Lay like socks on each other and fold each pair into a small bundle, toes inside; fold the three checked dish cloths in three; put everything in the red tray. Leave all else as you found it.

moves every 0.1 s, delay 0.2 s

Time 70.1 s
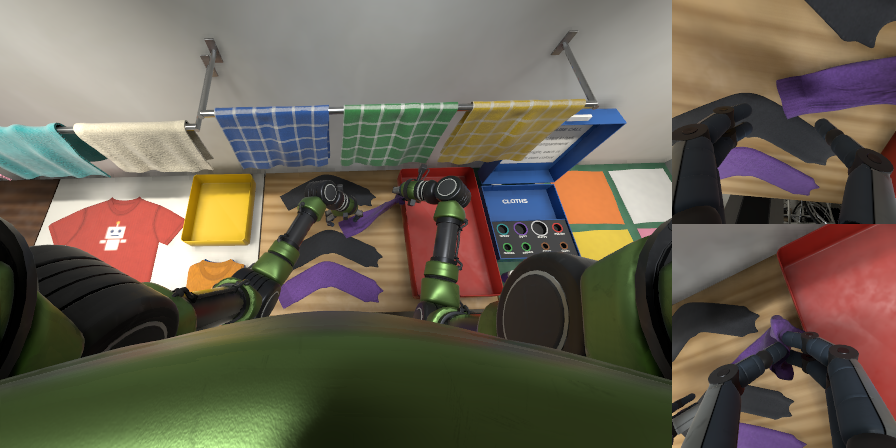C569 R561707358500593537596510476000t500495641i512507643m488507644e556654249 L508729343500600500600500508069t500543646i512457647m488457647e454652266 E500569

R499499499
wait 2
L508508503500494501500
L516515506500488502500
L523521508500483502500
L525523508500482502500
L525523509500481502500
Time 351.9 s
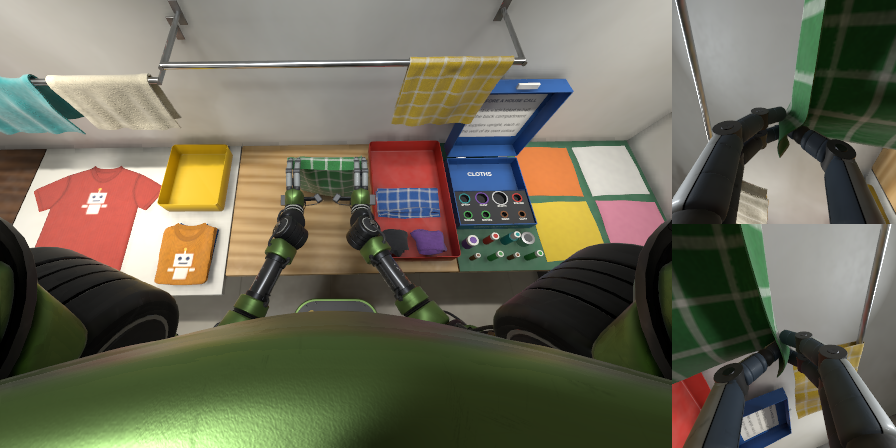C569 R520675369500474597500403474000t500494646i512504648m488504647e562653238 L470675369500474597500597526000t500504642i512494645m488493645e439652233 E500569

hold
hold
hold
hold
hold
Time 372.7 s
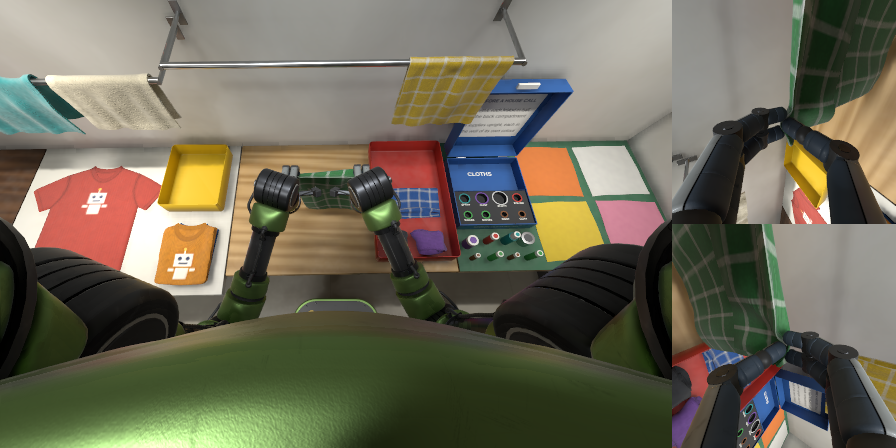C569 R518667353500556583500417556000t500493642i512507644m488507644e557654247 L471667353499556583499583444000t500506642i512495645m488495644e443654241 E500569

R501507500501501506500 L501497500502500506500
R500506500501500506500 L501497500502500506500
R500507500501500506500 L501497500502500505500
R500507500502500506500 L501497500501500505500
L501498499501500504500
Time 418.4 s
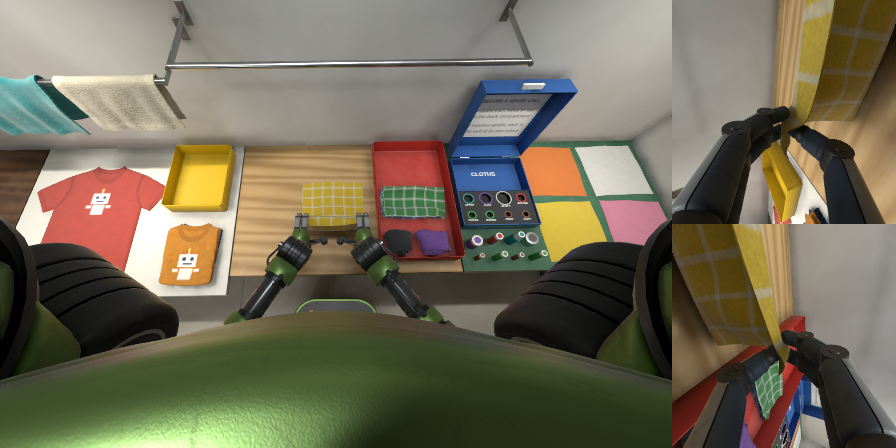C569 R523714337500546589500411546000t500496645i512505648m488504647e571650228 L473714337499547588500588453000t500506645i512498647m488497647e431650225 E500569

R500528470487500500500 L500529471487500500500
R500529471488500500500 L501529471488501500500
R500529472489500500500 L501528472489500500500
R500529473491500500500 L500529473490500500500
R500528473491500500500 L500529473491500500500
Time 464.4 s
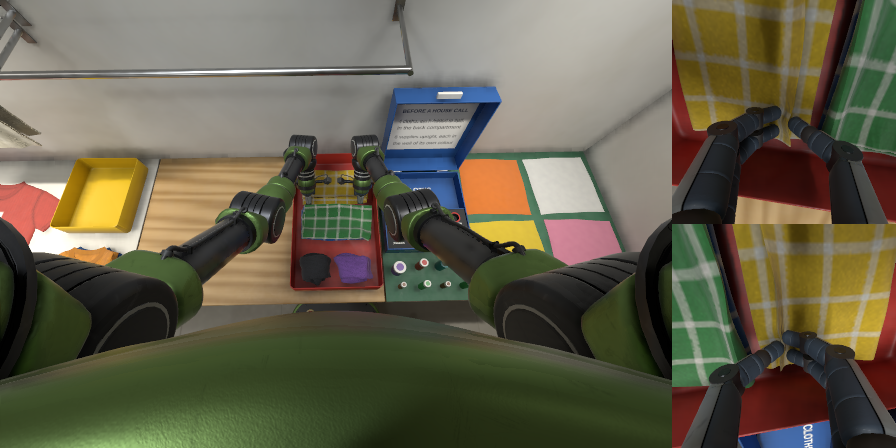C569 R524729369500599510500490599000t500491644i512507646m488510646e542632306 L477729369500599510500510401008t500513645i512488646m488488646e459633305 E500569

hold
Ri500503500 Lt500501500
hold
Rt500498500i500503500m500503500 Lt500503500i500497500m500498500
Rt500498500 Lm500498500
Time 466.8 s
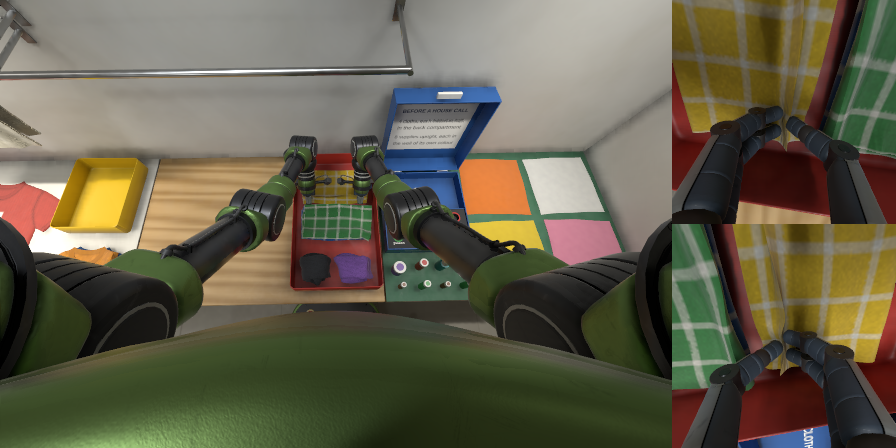C569 R524730369500599510500490599000t500491646i512507647m488508647e542632307 L477730370500599510500510401002t500510646i512491647m488491647e459633306 E500569

Rt500504498i500496498m500496498 Lt500494499i500506499m500507499
Rt500511495i500490496m500490496 Lt500496498i500503498m500504498
Rt500518491i500485493m500485493 Lt500489495i500509496m500511495
Rt500521490i500483492m500483492 Lt500483491i500514494m500515493
Lt500479489i500517492m500518491
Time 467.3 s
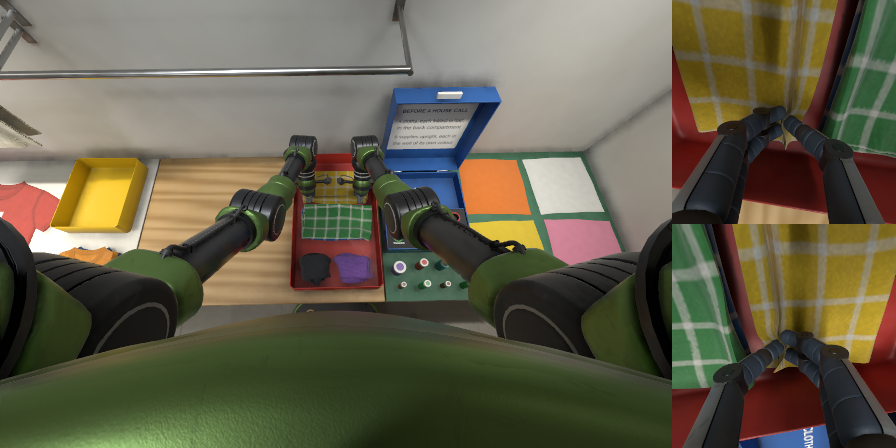C569 R524730370500599511500489599000t500492647i512505648m488506648e542632307 L477730370500599511500511401000t500508647i512494648m488493649e459633306 E500569

Rt500520490
Lm500517492
Lt500481490
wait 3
R500493500503500500500 L500494498503500500500
R500486501506500500500 L500487499506500500500
R500480501508500500500 L500481499508500501500
R500477501509500500500 L500478500509500501500
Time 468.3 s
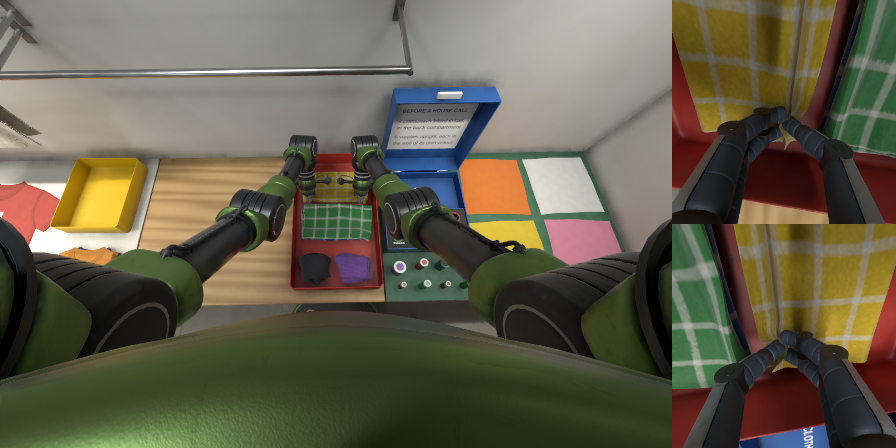C569 R524730370500599511500489599000t500493646i512504648m488505648e542632306 L477730370500599511500511401000t500506646i512495647m488494648e459633305 E500569

R500478504510500500500 L500479503509500501500
R500481507510500500500 L500481507510500500500
R500483510510500500500 L500483511510500500500
R500485511509500500500 L500484511510500500500
R500488508507500500500 L500489507
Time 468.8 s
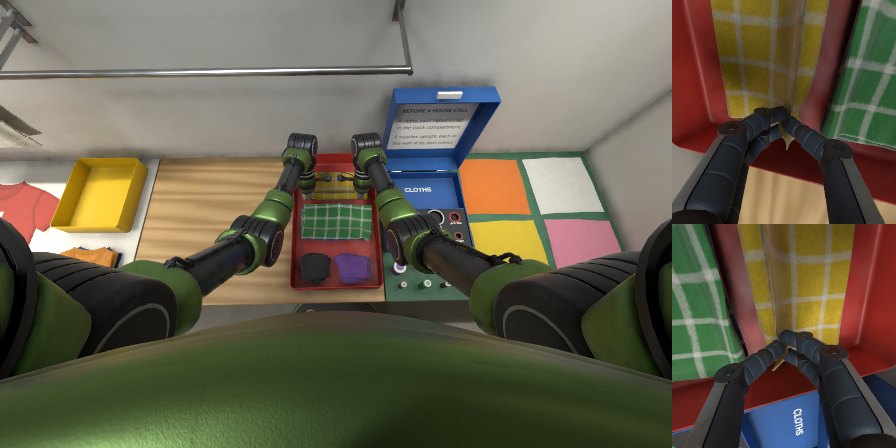C569 R523721372500597524500476597000t500493646i512504648m488505648e544641294 L477721372500597524500524403000t500506646i512495647m488495648e457641294 E500569

hold
hold
L500499499
hold
hold
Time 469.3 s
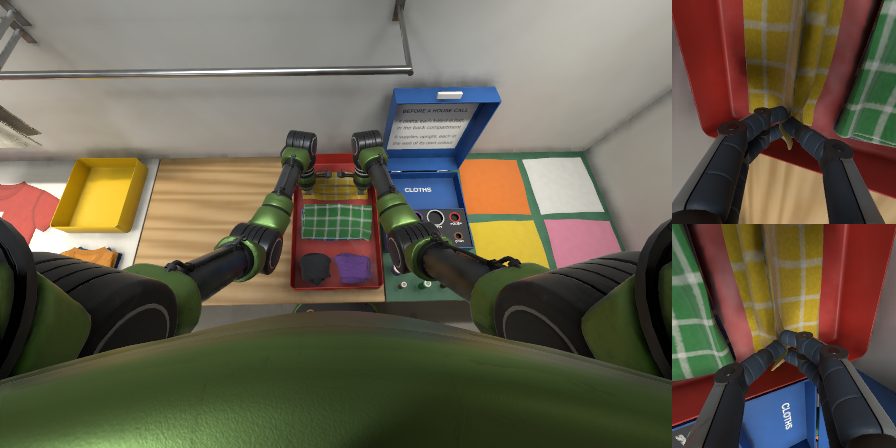C569 R523717375500595533500467595000t500493646i512504648m488504648e545643291 L477717375500595532500532405000t500506646i512495647m488495648e456643291 E500569

hold
hold
R500500500
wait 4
R500493502503500500500 L500494503503500500500
R500487505505500500500 L500488507506500500500
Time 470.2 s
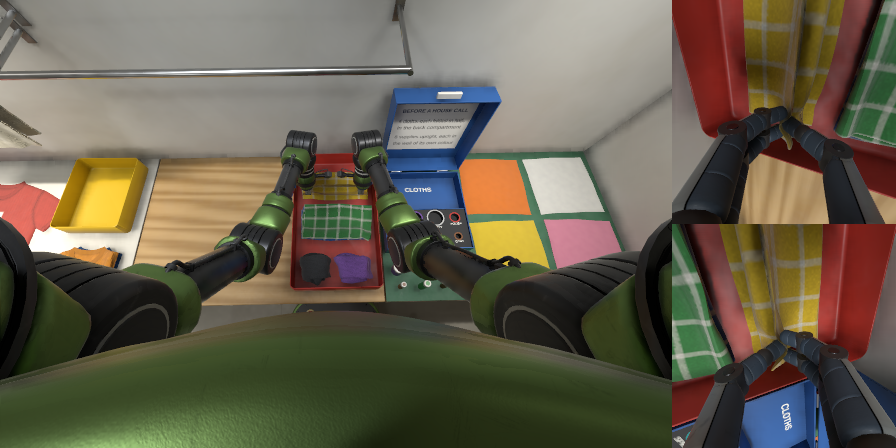C569 R523717375500595533500467595000t500493646i512504648m488504648e545642291 L477717375500595532500532405000t500506646i512495647m488495648e456643291 E500569

R500483508507500500500 L500483510508501500500
R500482509508500500500 L500481510508501500500
R501482509508500500500 L500481511508500500500
R501482510508500499500 L500482511508500500500
R500484511508500500500 L500485512509500500500
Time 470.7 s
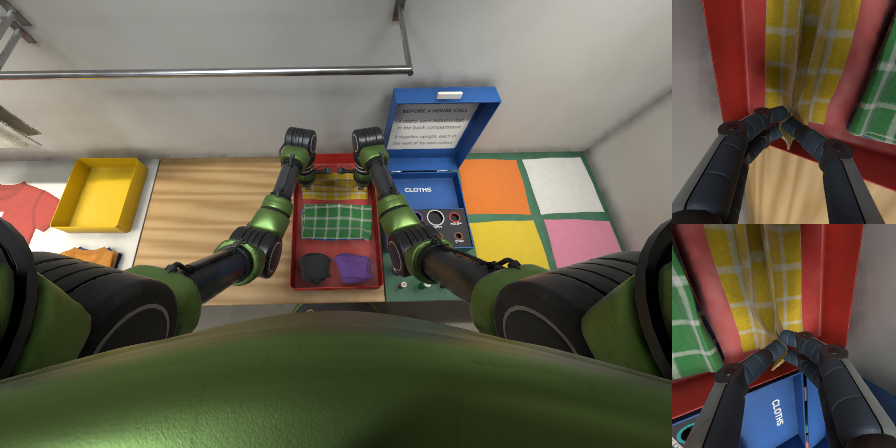C569 R523712379500592540500460592000t500493646i512504648m488504648e545644289 L477712379500592540500540408000t500506646i512495647m488495648e456644289 E500569

R500486512508500500500 L500487512508500500500
R500488512508500500500 L500488512508500500500
R500488513508500500500 L500488512508500500500i500515493
R500488513508500500500 L500488512508500500500
R500488513508500500500 L500488513508500500500
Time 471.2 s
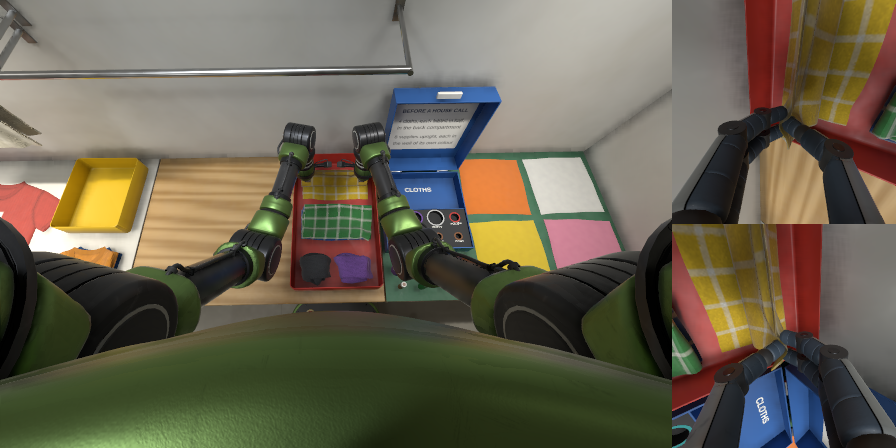C569 R524705384500586551500449586000t500493646i512504648m488504648e546645288 L477706384500586551500551414000t500506646i512495647m488495648e456645287 E500569

R500491514509500500500 L500490515509500500500
R500494516509500500500 L500493517510500500500
R500496518510500500500 L500495518510500500500
R500496519510500500500 L500496519510500500500
R500496519510500500500 L500496519510500500500
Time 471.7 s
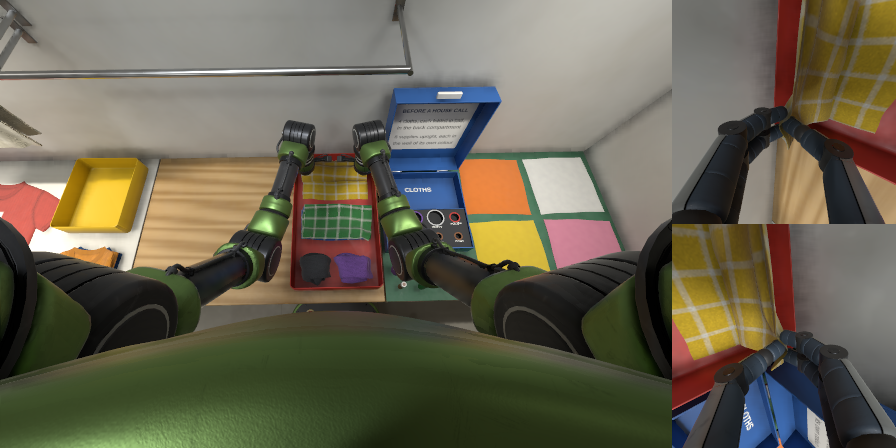C569 R523702391500579561500439579000t500493646i512504648m488504648e546645287 L477702391500579561500561421000t500506646i512495647m488495648e456645287 E500569

R500496518509500500500 L500496518509500500500
R500496512507500500500 L499497512506500500500
hold
hold
hold
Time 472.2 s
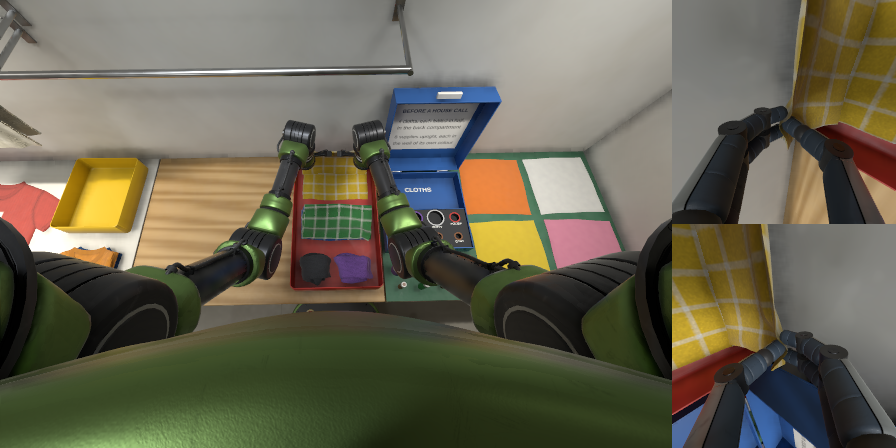C569 R523700399500571571500429571000t500493646i512504648m488504648e545644288 L477700399500571570500570429000t500506646i512495647m488495648e456644288 E500569

hold
hold
R501500494498500500500 L500500493499500500500
R501500489496500500500 L501500488497500500500
R501500484494500500500 L501499483495500500500
R500499483494500500500 L501499483494500501500
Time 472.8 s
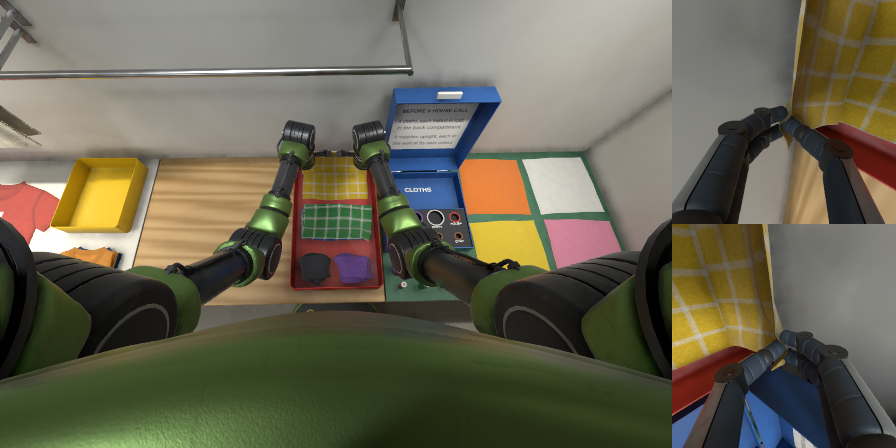C569 R523700398500571570500430571000t500493646i512504648m488504648e546644288 L477700398500571570500570429000t500506646i512495647m488495648e456645288 E500569

R500501483494500500500 L500500483494500501500
R500502484494500500500 L500501484494500500500
R500503485494500500500 L500503485494500500500
R500503485494500500500 L500503485494500500500
R500503485494500500500 L500503485494500500500
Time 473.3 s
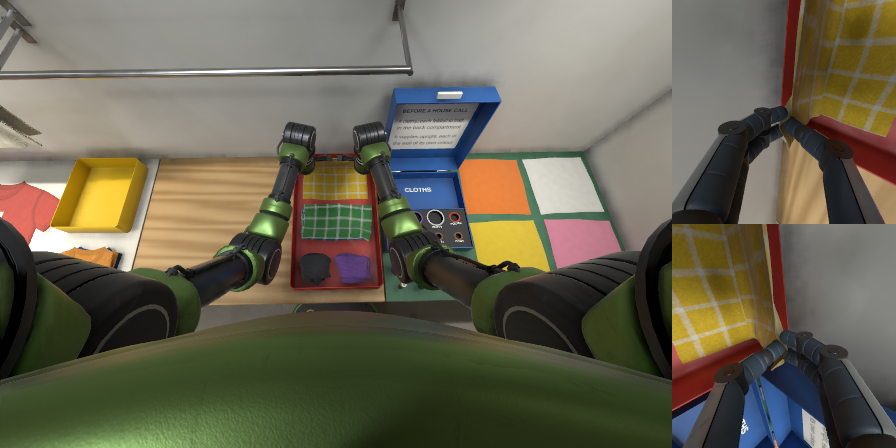C569 R524701392500577564500436577000t500493646i512504648m488504648e546645286 L477701392500577564500564423000t500506646i512495647m488495648e456646286 E500569

R500503485494500500500 L500503485494500500500
R500504485495500500500 L500505485495500500500
R500507485495500500500 L500507485495500500500
R500509485495500500500 L500509485495500500500
R500510485495500500500 L500509485495500500500
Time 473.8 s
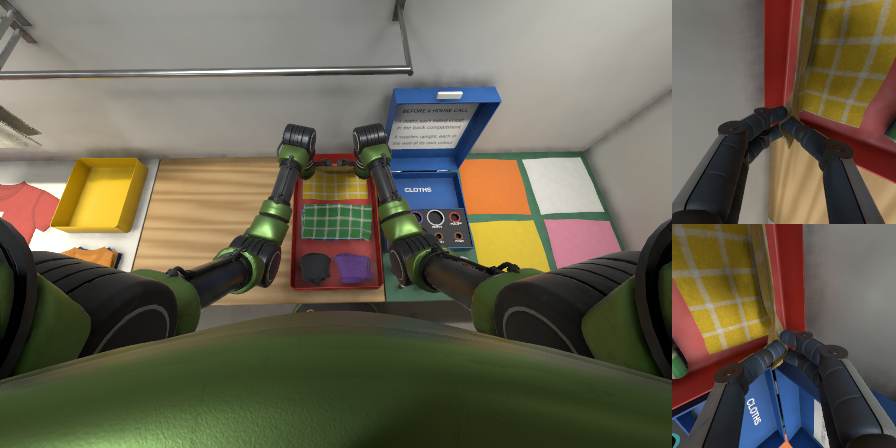C569 R524703385500582557500443582000t500493646i512504648m488504648e546646285 L477703385500582557500557418000t500506646i512495647m488495648e455646284 E500569

R500509485495500500500 L500510485495500500500
R500509485495500500500 L500510485495500500500
R500511486495500500500 L500511486495500500500
R500513487495500500500 L500512487495500500500
R500514488494500500500 L500513488494500500500
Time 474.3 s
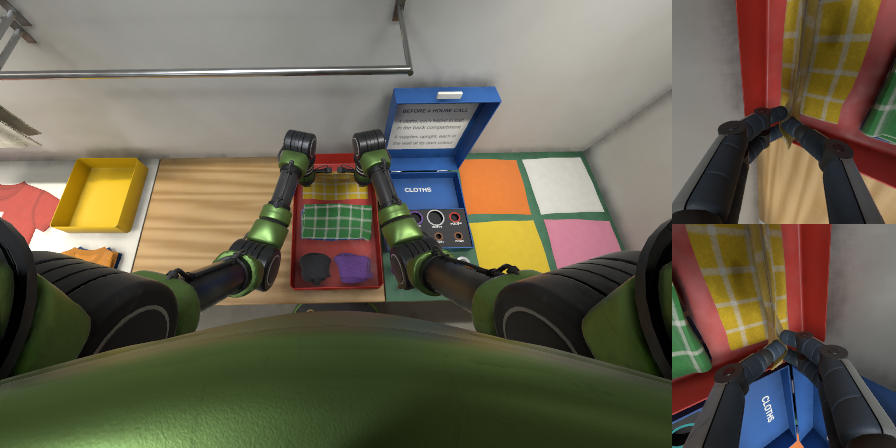C569 R523707379500586550500450586000t500493646i512504648m488504648e547647283 L477707379500586551500551414000t500506646i512495647m488495648e455647282 E500569

R500514488494500500500 L500514488494500500500
R500513489494500500500 L500514488494500500500
R500513489495500500500 L500513489495500500500
R500508492 L500509492
R500504495498500500500
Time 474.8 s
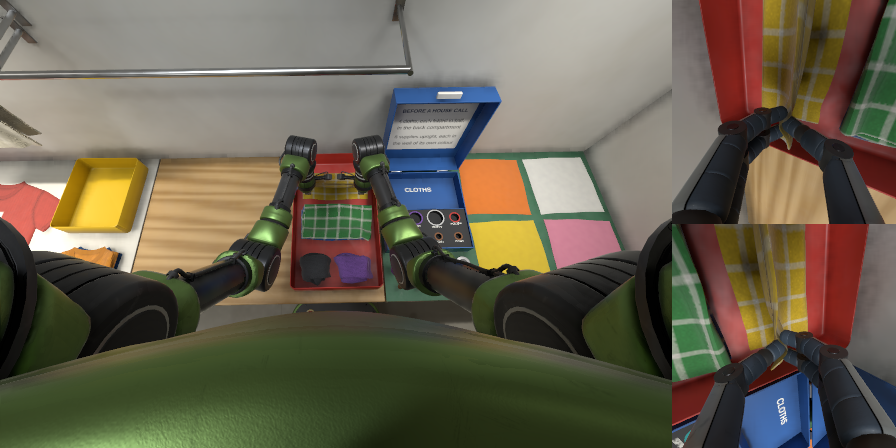C569 R523714374500590543500457590000t500493646i512504648m488504648e547647283 L477714374500590543499543410000t500506646i512495647m488495648e455647282 E500569

hold
hold
hold
R501503497499500500500 L500503497498500500500
R501507495498500500500 L500507495497499500500
R500510494497500500500 L499510493496499499500
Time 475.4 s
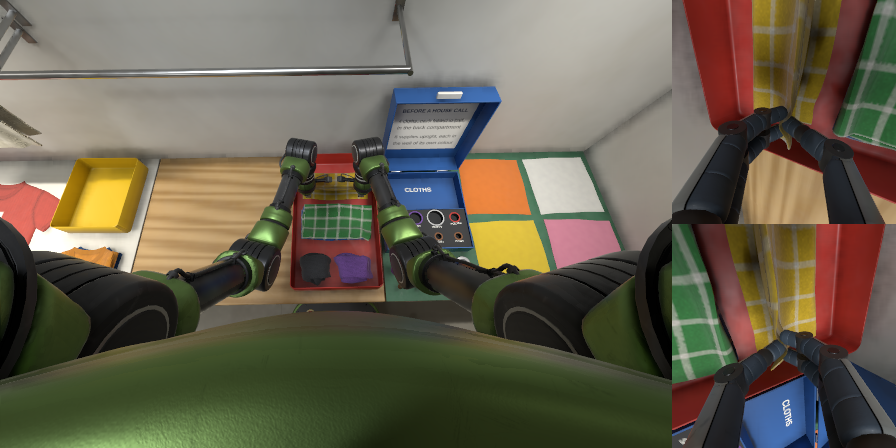C569 R523716373500592540500460592000t500493646i512504648m488504648e546646283 L477716373500591541499541409000t500506646i512495647m488495648e455647283 E500569

R500511494497500500500 L499510493496500499500
R500511494496500500500 L499511494496500499500
R500512493496500500500 L500511494496500500500
R500512494496500500500 L500512495495500500500
R500513494496500500500 L500512495495500500500
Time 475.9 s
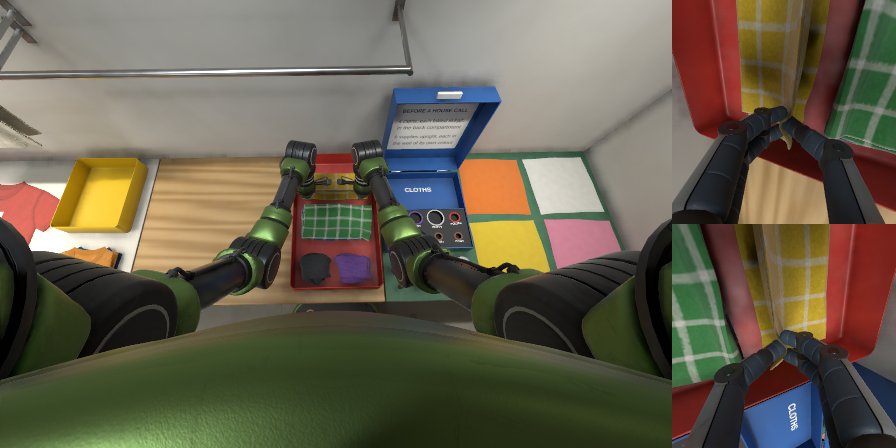C569 R524720371500593537500463593000t500493646i512504648m488504648e546646284 L477720370500593536500536407000t500506646i512495647m488495648e455646284 E500569

R500513495496500500500 L500513495496500500500
R500513496496500500500 L500513495496500500500
R501509497 L500509497
hold
hold
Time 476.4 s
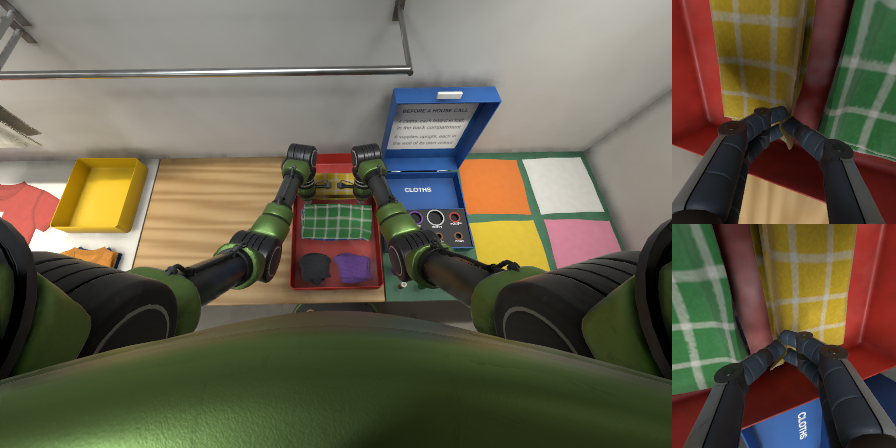C569 R523726369500595531500469595000t500493646i512504648m488504648e545645287 L477726368500595530500530405000t500506646i512495647m488495648e456645287 E500569

R500499499
hold
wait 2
L500500499
L500501500
hold
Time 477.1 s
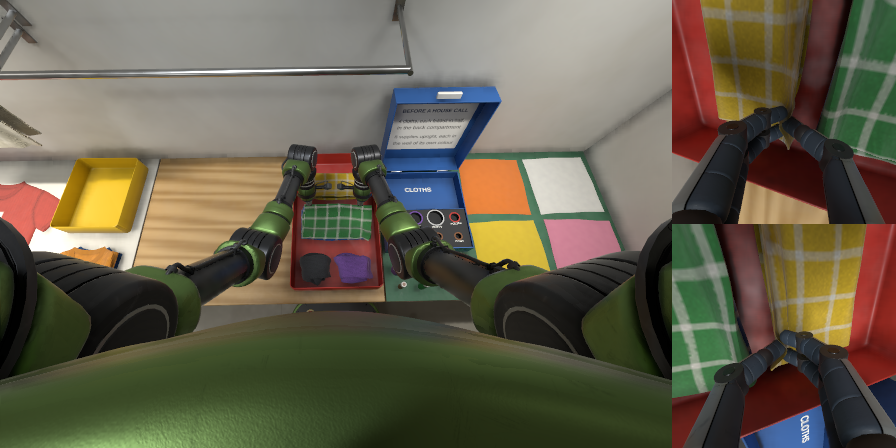C569 R524727368500596530500470596000t500493646i512504648m488504648e545644288 L477727368500596529500529404000t500506646i512495647m488495648e456644288 E500569

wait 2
R500499498t500519490i500484492 L500499498
Rt500515492i500488494m500489494 L500498498t500486493i500511495m500512494
R500499497t500502497i500500498m500500498 L500498497t500498498i500500498m500501498
R500498497t500500499i500502499m500502499 L500498497t500502499i500498499m500498499
R500498496t500491499i500511499m500511499 L500498496t500510500i500490500m500490499
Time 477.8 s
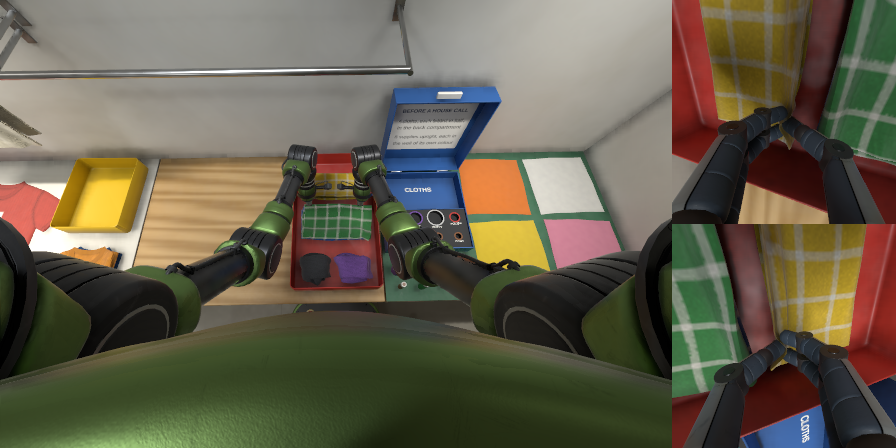C569 R524727368500596530500470596000t500493646i512504648m488504648e545644288 L477727368500596529500529404000t500506646i512495647m488495648e456644288 E500569

R500498496t500495501i500507500m500506500 L500498496t500506500i500495500m500495499
Rt500490500i500511500m500511500 L500498496t500511500i500490500m500490500
R500498497t500496500i500505500m500504500 L500498497t500504500i500496500m500496500
R500498497t500494500i500506500m500507500 L500497497t500506500i500493500m500493500
Rm500504500 L500497497m500496500
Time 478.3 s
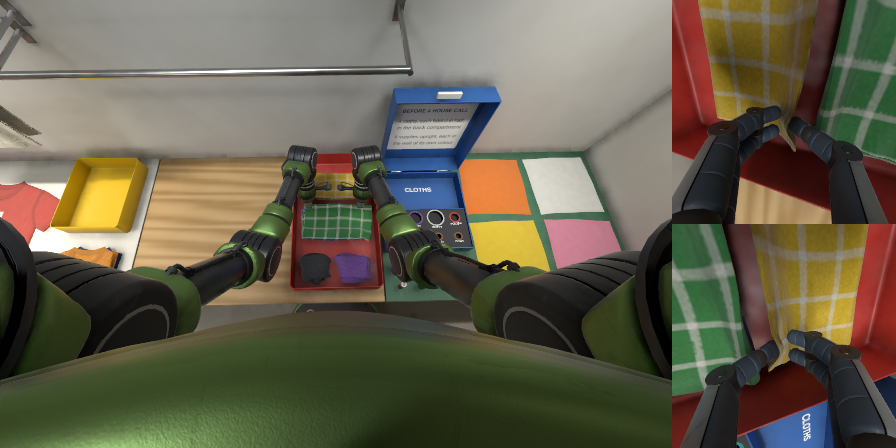C569 R524726367500596530500470596010t500486646i512513647m488513646e546645287 L477727367500596529500529404010t500514645i512488647m488487646e456645287 E500569

R500499497499500499500
hold
hold
hold
hold
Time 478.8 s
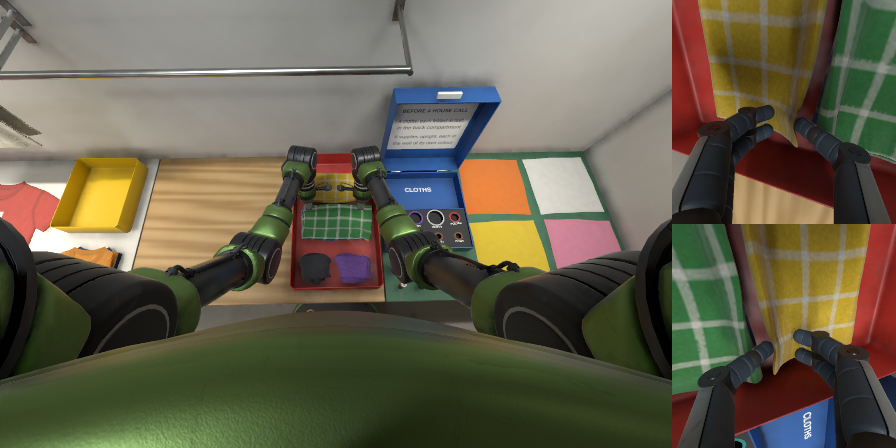C569 R524726366501596529500471596022t500480646i512519647m488519646e546645286 L477726366500596529500529404022t500520645i512481647m488481646e456646286 E500569

R500496497501500501500t500499500i500501500m500501500 L501496497501500501500t500501500i500499500m500499500
R500492495502500501500t500498500i500502500m500502500 L501493495502500501500t500502500i500498500m500498500
R500490493 L501490493
R499488493502500500500t500496500i500504500m500503500 L500489492502500500500t500504500i500496500m500496500
R499485492503500500500t500496500i500504500m500504500 L500485492503500500500t500504500i500496500m500496500
R499481492504500500500 L499482491504500500500t500504500i500496500m500496500
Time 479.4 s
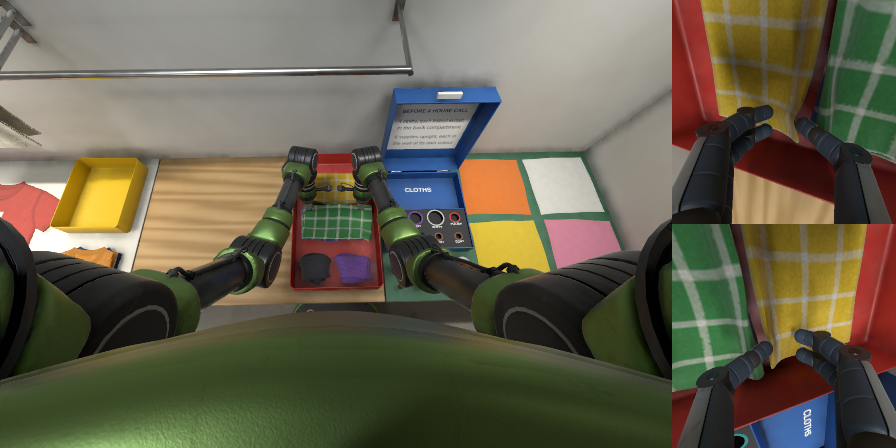C569 R523724365500595530500470595025t500478646i512520647m488521647e546646284 L477724365499595530500530405025t500522645i512479647m488480646e455647283 E500569

R500479490504500500500t500495500i500505500m500505500 L500479491504500500500t500505500i500495500m500495500
R500477490504500500500t500497500 L500477489504500500500
R501474487505500500500t500490500i500510500m500510500 L500474488505500500500t500509500i500491500m500490500
R501470486506500500500t500497500i500503500m500503500 L500471485506500500500t500504500i500496500m500496500
R500468484507500500500t500490500i500510500m500510500 L500469485507500500500t500510500i500490500m500489500
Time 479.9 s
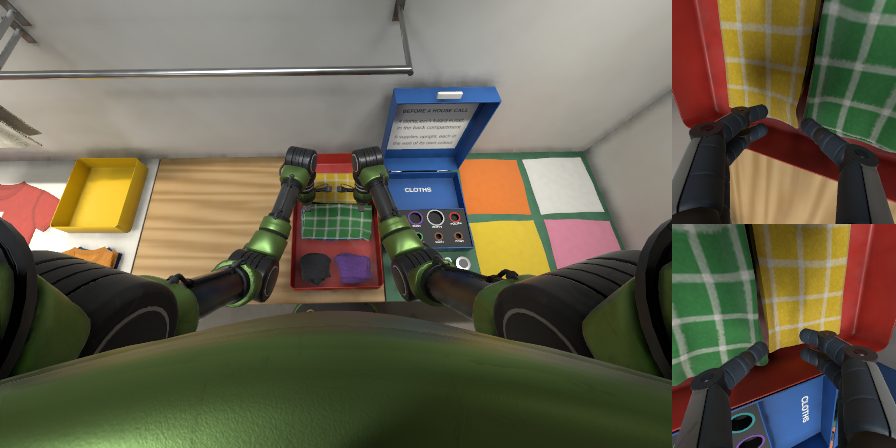C569 R523717362500594535500465594036t500473646i512526647m488526647e548649276 L477717362500594535500535406037t500528645i512473647m488474647e454649276 E500569

R500468484508500500500t500497500i500503500m500503500 L500468484508500500500t500503500i500496500m500496500
R500469484508500500500t500489500i500511500m500511500 L500469484508500500500t500511500i500489500m500489500
R500470484508501500500t500497500i500503500m500503500 L500470484508500500500t500503500i500496500m500497500
R500471485508501500500t500490500i500510500m500510500 L500471485509500500500t500511500i500489500m500490500
R500473485508500500500t500485500i500516500m500516500 L500473485508500500500t500515500i500485500m500485500
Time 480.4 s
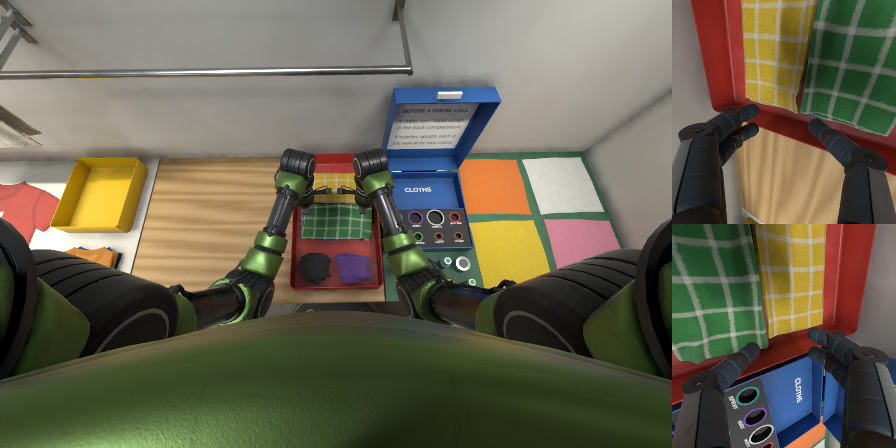C569 R523703356500590544500456590055t500463646i512535647m488535647e551652265 L477703356500590545500545410057t500537646i512464647m488463647e451652265 E500569

R500481489506500500500 L500481489506500500500
hold
hold
hold
hold
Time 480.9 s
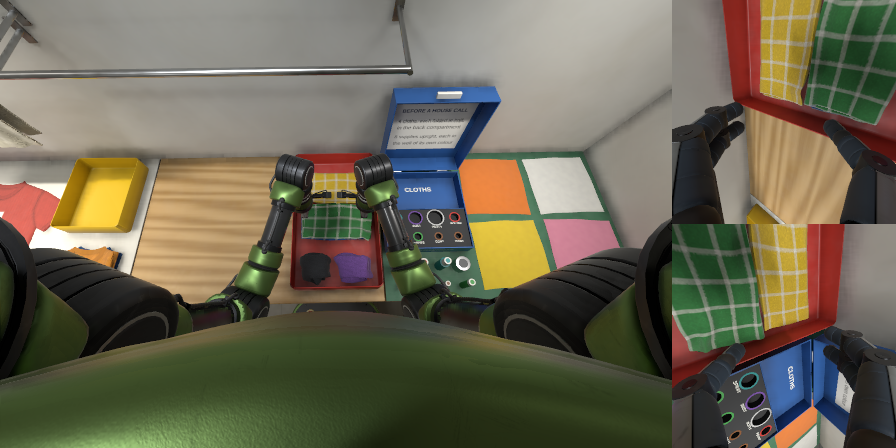C569 R523693352500585553501447585090t500446646i512553647m488553647e553653258 L477694352500585553500553415091t500555646i512447647m488447647e449654257 E500569

R507490497504500500500t500495500i500505500m500505500 L494490498504500500500t500504500i500495500m500495500
R514481495507500500500 L487480495507500501500
R520473493510499500500t500491500i500508500m500508500 L481472493510500501500t500508500i500492500m500492500
R521471493511499500500t500495500i500505500m500505500 L480471492510500500500t500504500i500496500m500496500
R521472493511499499500t500491500i500508500m500508500 L479471493510500500500t500509500i500491500m500492500
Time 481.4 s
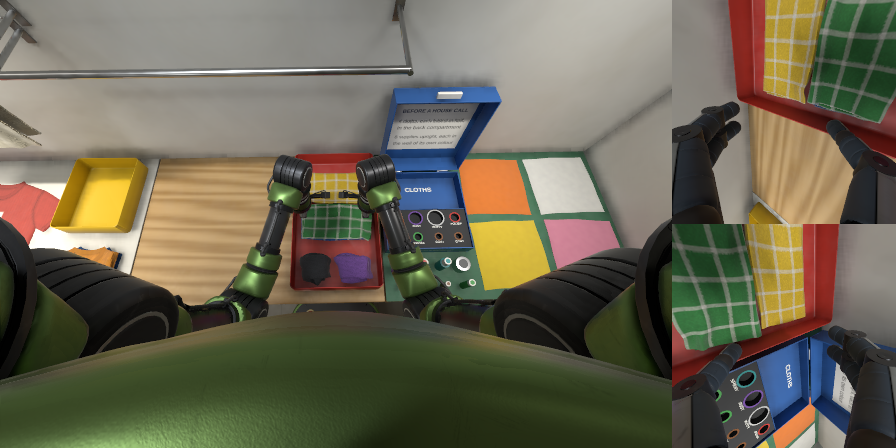C569 R525691351500583556500444583098t500442646i512557647m488557647e554654254 L475691351500583556500556417098t500558646i512443647m488443647e448654254 E500569

R521472494511500499500t500495499 L479472494510500500500t500505500i500495500m500495500
R522472496510500500500t500494499i500507499m500507499 L478472495510500500500t500507500i500493500m500493500
R524472496510500500500t500495500i500505500m500505500 L476472496510500500500t500504500
R526472496510501500500t500495500i500505500m500505500 L474472496510500500500t500505500i500495500m500495500
R527471496510501500500i500503500 L474472496510500501500t500504500i500496500m500496500
